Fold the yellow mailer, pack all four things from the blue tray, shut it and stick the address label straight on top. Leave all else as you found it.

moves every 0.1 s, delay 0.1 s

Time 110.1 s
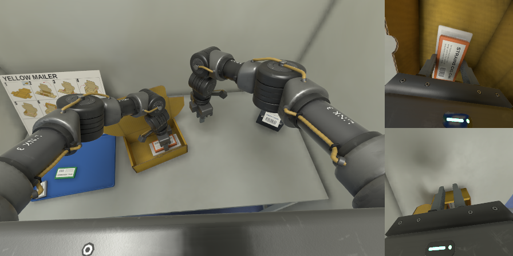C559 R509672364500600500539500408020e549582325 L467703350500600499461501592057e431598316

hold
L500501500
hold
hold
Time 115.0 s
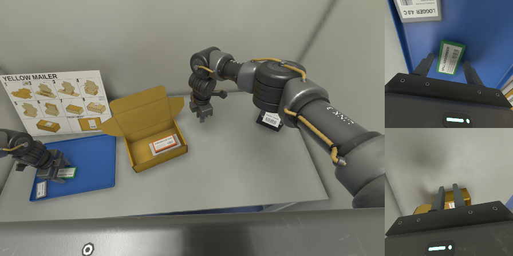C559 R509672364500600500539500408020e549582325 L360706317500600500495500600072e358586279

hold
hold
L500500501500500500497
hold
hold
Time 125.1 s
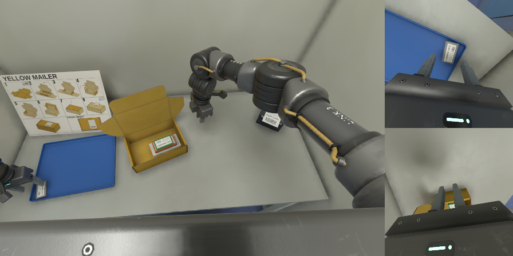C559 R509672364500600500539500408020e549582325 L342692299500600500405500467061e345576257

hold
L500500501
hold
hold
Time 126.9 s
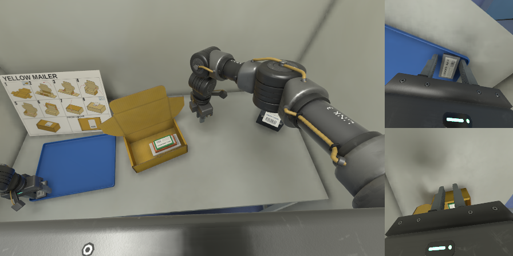C559 R509672364500600500539500408020e549582325 L343706295500600500405500467052e349585260

hold
L501500500500500500497
hold
L501500500500500500497
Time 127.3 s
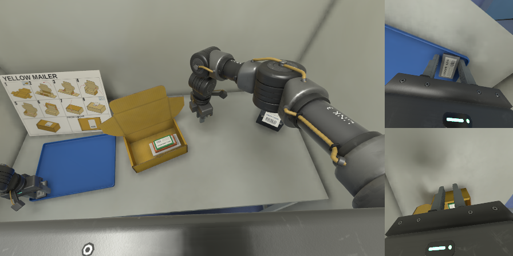C559 R509672364500600500539500408020e549582325 L343706295500600500405500467047e349585260

hold
L500500500500500500497
hold
L500500500500500500497
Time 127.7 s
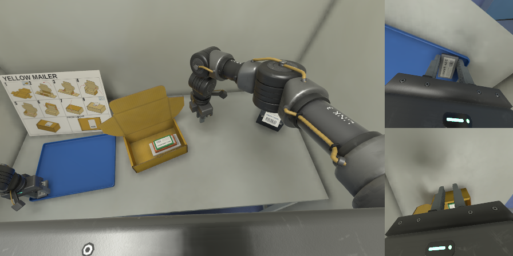C559 R509672364500600500539500408020e549582325 L343706295500600500405500467041e349585260

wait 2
L500492500
L500479500
L500467500
L500464499
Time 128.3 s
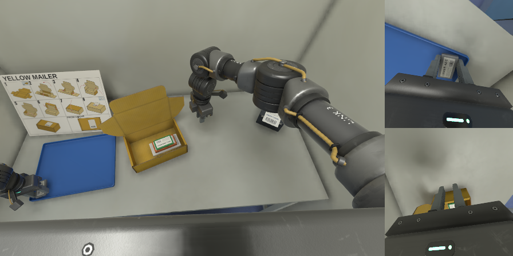C559 R509672364500600500539500408020e549582325 L343703295500600500405500467040e348582259

L500471499
L500485500
hold
hold
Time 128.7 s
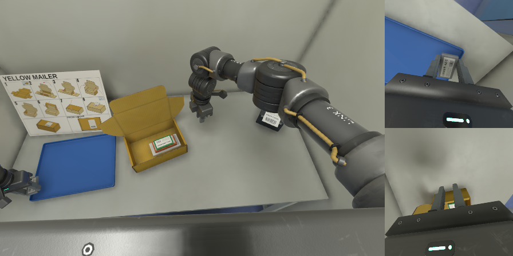C559 R509672364500600500539500408020e549582325 L342691295500600500405500467040e344574255

hold
hold
L501499499
L502490500
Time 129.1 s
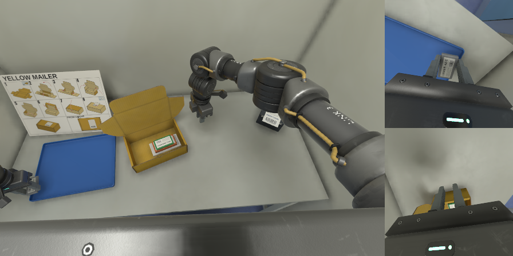C559 R509672364500600500539500408020e549581325 L343692295500600500405500467040e344574255

L502475500
L513468505500505500500
L533476511500514500500
L551487518500522500500
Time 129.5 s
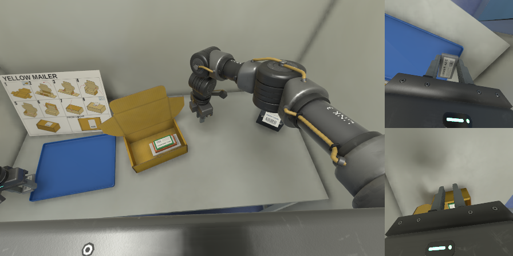C559 R510672364500600500539500408020e549582325 L344684296500600500405500469040e343569252

L557495521499525500500
L559499522499526500500e510513528
L559501522500526500500e513514533
L559500521500526500500
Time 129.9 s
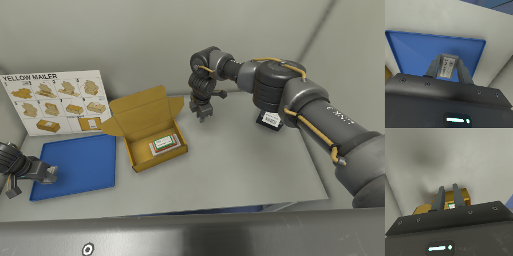C559 R509672364500600500539500408020e549582325 L366680303500600500400500502040e345573260

L559500520500525500500
L558500521500525500500
L557500523500525500500
L557500526499525500500
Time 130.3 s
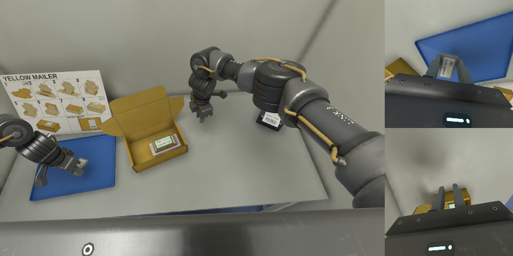C559 R509672364500600500539500408020e549582325 L389681311500600500407500536040e352579274

L555500528499525500500e535512545
L553500530500525500500e538509545
L553499532500526500500e541507543
L553501532500526500500e544507541
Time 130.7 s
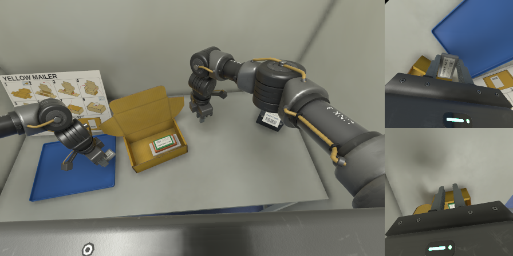C559 R509672364500600500539500408020e549582325 L412681322500600500426500567040e367585292

L553503531500526500500e547506538
L546515527500522500500e545510529
L533532520500515500500e540518517
L519549511500508500500e533527505
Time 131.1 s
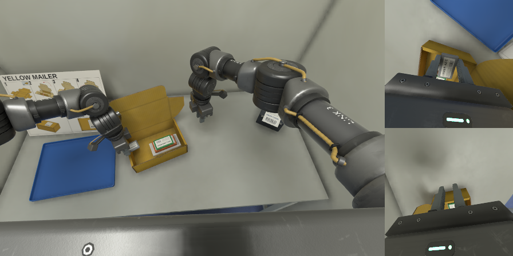C559 R509672364500600500539500408020e549582325 L433683334500600500454500589040e385588307

L507558504e527531497
L500550500
L498528499
L499510499
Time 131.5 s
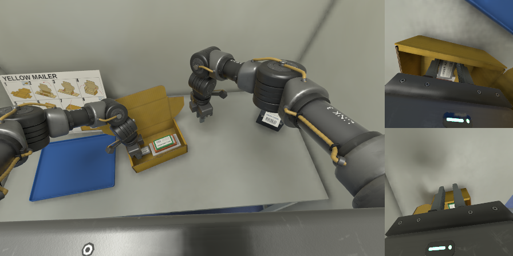C559 R509672364500600500539500408020e549581325 L438703337500600499460501592040e398599308

L500504499501500500500
L499503499501500500510
hold
hold
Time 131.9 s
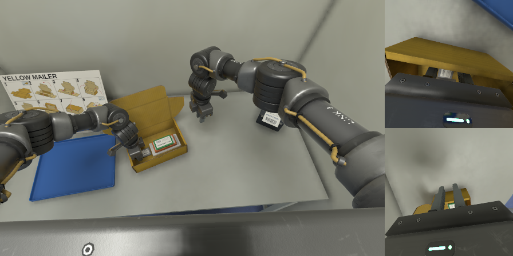C559 R509672364500600500539500408020e549581325 L438706337500600500460500592042e399601307

hold
hold
hold
R506496498500502502497 L500483500
R513492497500503503500 L500465500
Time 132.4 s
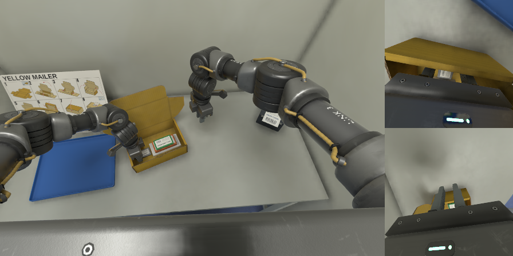C559 R509672364500600500539500408020e549581325 L438706337500600500460500592050e398601307

R522487496500505505500e544495506 L502449502
R525485495499506507497e549491505 L505444501
R527484495499507507500e551488503 L512442503500502500500e494468514
R527484494498506507497e549490500 L521445506499505500500e506461522
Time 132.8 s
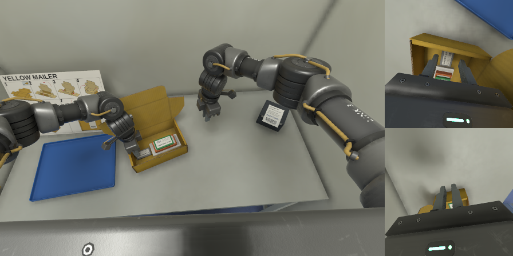C559 R517668363494600500533502406014e565580327 L439689337500600501460500592050e393592309

R527484494498506507500e548492497 L531449509499508500500e521452530
R527484494498507507497 L536454511499509500497e530451531
R528483495498507507500 L541455512499509500500e535451528
R528484494498507507500 L541456511499509500497e537457523
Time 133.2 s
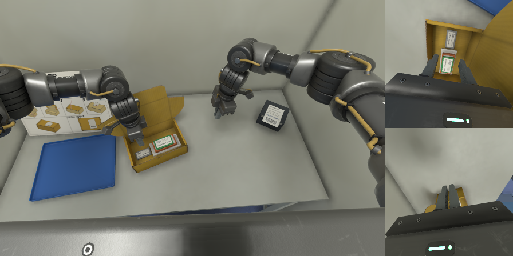C559 R527661360485599500524503403006e584577325 L450668340500600500469500595046e399575319

R527483494498506507500 L541456511500509500500e538456519
R526484494497506507497 L539457511500509500497e538458515
R526483495497506507500e537489487 L540456512500509500500e540455512
R526484494497506507500e535487487 L539458511500509500500e539458507
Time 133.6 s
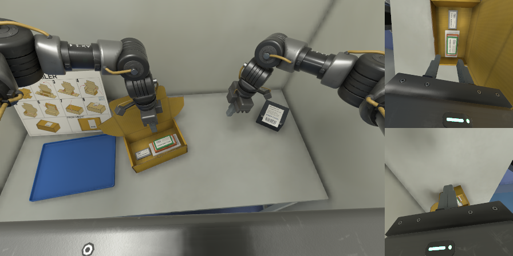C559 R538654358475597499515502401000e600575320 L466650345500600500481500598040e414557327

R523485495498506506500 L537459511500508500500e537462504
R518489495498504505500 L532465509500507500500e533465501
R509494498499502503500 L519479505e521476499
L506493502500502500500
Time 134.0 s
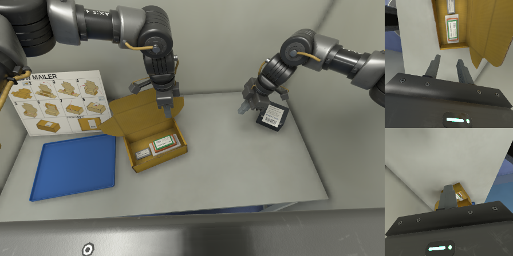C559 R547649356467594498507500400000e612571315 L480635349500600500492500600040e428541329

L499500500
hold
hold
hold
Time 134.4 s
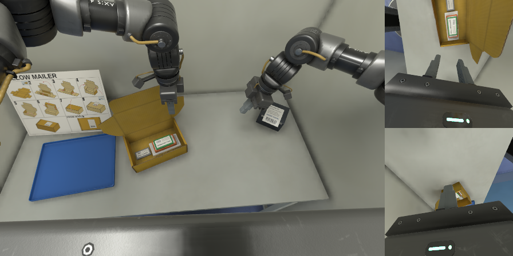C559 R548648356466594498506500400000e614571315 L483632349500600500494500600040e431537328

R502500499
R502500499 L501500500
hold
hold
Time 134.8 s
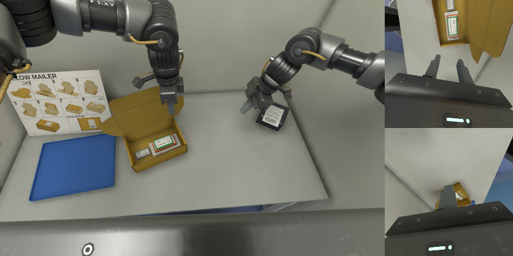C559 R548648356466594498506500400000e613571315 L482632350500600500494500600040e431538328

hold
hold
hold
B500500504
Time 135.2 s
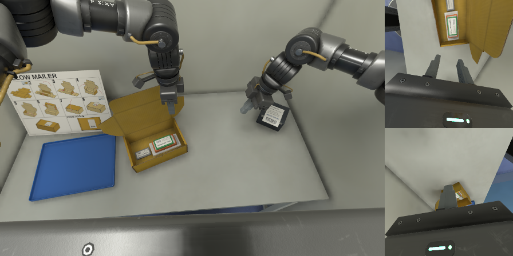C559 R549648356466594498506500400000e614571314 L483632350500600500494500600040e431538328

B500500516
B500500534
R497498500 L497498500 B500500552
R495498500 B500500563
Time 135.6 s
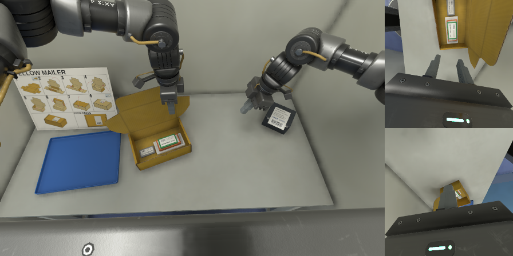C559 R548648356465594498506500400000e614571312 L482632350499600500494500600040e432538330

B500500569
L498500499 B500500570
B500500566
B500500556
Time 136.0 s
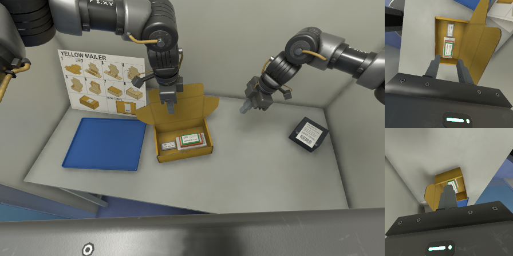C559 R548647355466594498506500400000e616571311 L482632349500600500494500600040e434537330

B500500541
B500500523
R502500500 L502500500
R504502500 L504502500
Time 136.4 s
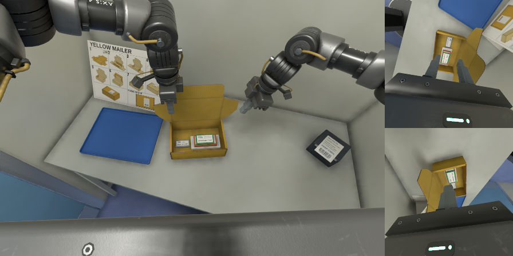C559 R548647355466594498506500400000e614571314 L483632349500600500494500600040e432537328

hold
R501501499
hold
hold
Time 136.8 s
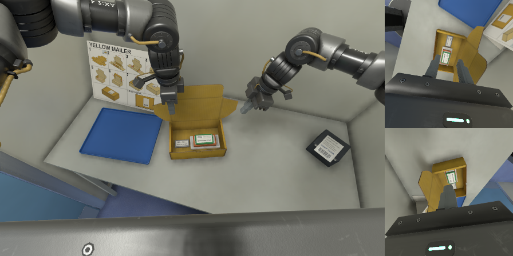C559 R548648355466594498506500400000e613571314 L483632349500600500494500600040e431538328

hold
hold
hold
R502499512 L509492509500501500507
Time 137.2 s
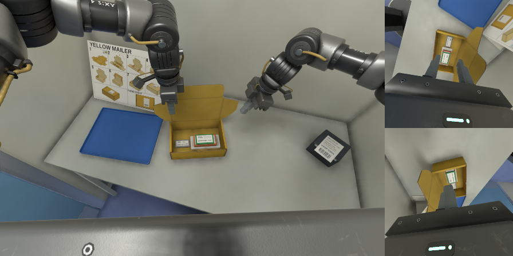C559 R549648355466594498506500400000e614571314 L483632350500600500494500600040e431538328

R502498525 L517485521500501500516
R498499542500501500500 L521479536
R495501550 L517480545
R492501552 L511487548
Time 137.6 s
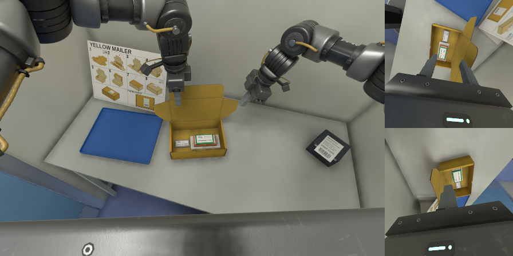C559 R549647367465594498505500400000e608569319 L489626360500600500495500600056e439536328

R493500544 L504498542
R495500526 L500502526
R498499509501501499500
hold
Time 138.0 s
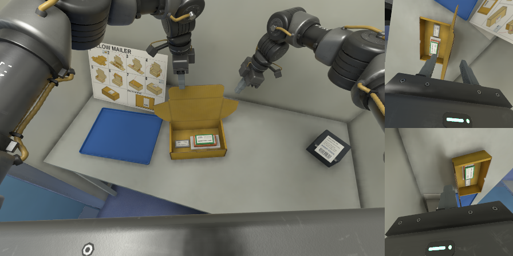C559 R547648381465594498505499400000e589566326 L491624373500600499495501600056e455538325

hold
hold
hold
hold
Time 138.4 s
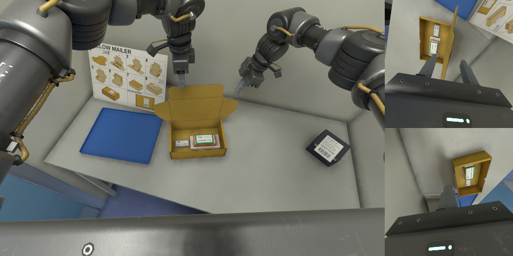C559 R547648382466594499505500400000e589566327 L491624373500600500495500600056e454538326

hold
hold
hold
hold
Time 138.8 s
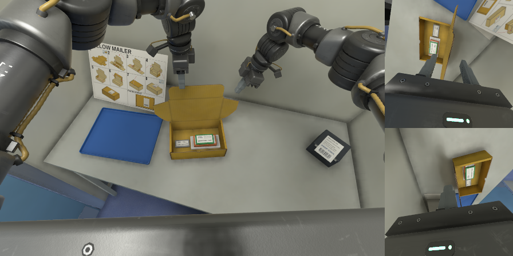C559 R547648382466594499505500400000e589566327 L491624373500600500495500600056e455538326

R499498500 L499499500
L499498501
R499498500
hold
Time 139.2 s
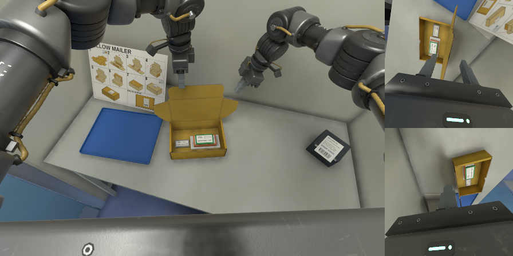C559 R546647381466594499505500400000e589566326 L491624373500600500495500600056e454538326

L500500499
hold
L500503499500500500487
R500503500 L499515499
R499506500 L499528499500500500474
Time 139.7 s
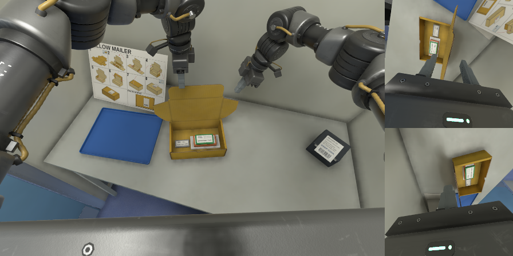C559 R546647382466594499505500400000e589566327 L491624373500600500495500600056e454538326

R499509499 L499536498
R499511499 L499533498500499500462
R499514499 L500521498
R499515499 L500508499
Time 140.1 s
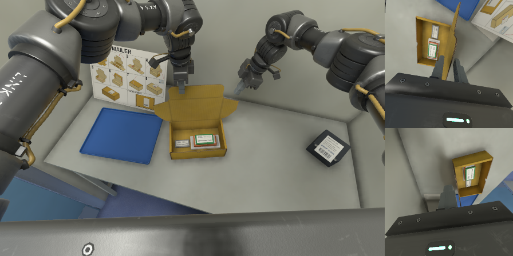C559 R546650381466594499505500400000e588568326 L491637373500600500495500600016e455546327

R499516498500499500500
R499516498
R498515499
R499512500
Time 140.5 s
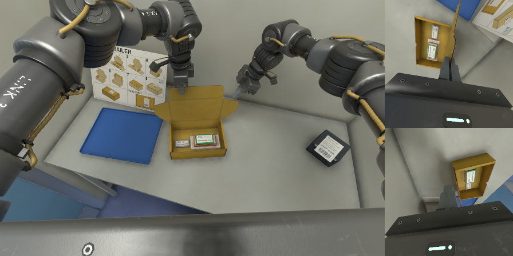C559 R546657381466594498506500400000e586571327 L491638373500600500494500600002e455548327

R500510500 L500504500
R500507497 L500507499
R501504490503500500500 L500507499
R502502483507500500500
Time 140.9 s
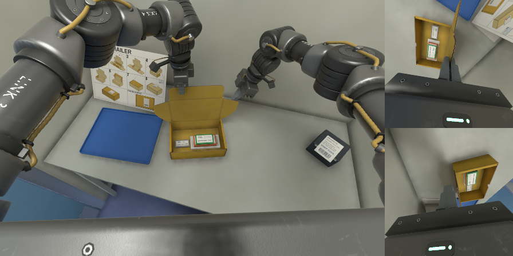C559 R545661380466594498506500400000e584574326 L491638373500600500495500600002e455548327

R503501479511500501500
R500501476513500501500
R494501475515500500500
R487501475517500499500e533511478
